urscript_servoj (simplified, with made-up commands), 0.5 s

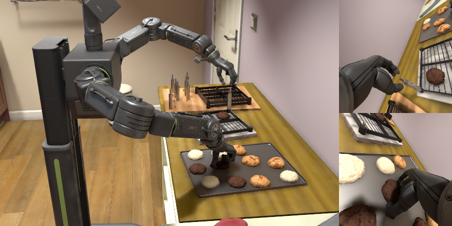R joints 100 64 -122 110 78 -31 12, 505 -235 867, -1 0 -100, 78 63 -1, 34, tips 13 7 95, 13 71 95, 5 37 58, -8 34 53, -18 33 48. L joints 114 58 -116 105 82 -35 18, 585 204 1020, 21 -3 -98, -80 57 -19, 25, tips 12 -21 104, 19 -57 105, 5 -60 105, -9 -34 50, -18 -33 46. Torso joints 690. Camera 319 -1362 1551, 0 92 -39, 100 -1 -1
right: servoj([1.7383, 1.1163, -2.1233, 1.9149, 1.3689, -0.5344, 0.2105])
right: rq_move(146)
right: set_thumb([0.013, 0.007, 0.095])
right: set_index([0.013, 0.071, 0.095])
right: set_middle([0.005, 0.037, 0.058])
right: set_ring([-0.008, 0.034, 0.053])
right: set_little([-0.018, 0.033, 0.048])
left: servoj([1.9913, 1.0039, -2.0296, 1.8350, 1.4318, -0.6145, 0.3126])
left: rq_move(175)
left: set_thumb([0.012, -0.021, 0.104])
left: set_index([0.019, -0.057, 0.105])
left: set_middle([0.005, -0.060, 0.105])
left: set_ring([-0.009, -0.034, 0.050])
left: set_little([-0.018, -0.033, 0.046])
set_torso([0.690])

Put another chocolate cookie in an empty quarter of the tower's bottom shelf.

right: servoj([1.8237, 1.0710, -2.0700, 1.9921, 1.4104, -0.6385, 0.2596])
right: rq_move(193)
right: set_thumb([0.013, 0.011, 0.096])
right: set_index([0.013, 0.067, 0.094])
right: set_middle([0.005, 0.037, 0.056])
right: set_ring([-0.008, 0.035, 0.050])
right: set_little([-0.018, 0.033, 0.045])
left: servoj([2.1041, 1.3479, -2.0285, 2.1445, 1.6934, -0.8223, -0.0861])
left: rq_move(173)
left: set_thumb([0.012, -0.020, 0.105])
left: set_index([0.019, -0.059, 0.105])
left: set_middle([0.005, -0.059, 0.105])
left: set_ring([-0.009, -0.034, 0.055])
left: set_little([-0.018, -0.033, 0.048])
